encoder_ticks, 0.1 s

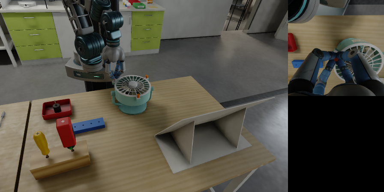R joints -31 -26 -32 146 0 66 -13, 295 227 176, 0 0 -100, 34 94 0, 7, tips 0 -13 156, 13 0 157, 0 14 157, -13 0 156. Torso joints 567. Base. Camera 1036 395 654, -78 -1 -62, -7 99 8
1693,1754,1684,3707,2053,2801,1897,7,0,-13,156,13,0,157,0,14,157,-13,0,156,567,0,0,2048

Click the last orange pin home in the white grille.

1698,1745,1691,3715,2052,2785,1901,0,0,2,148,-11,0,141,0,-11,141,10,0,141,567,0,0,2048
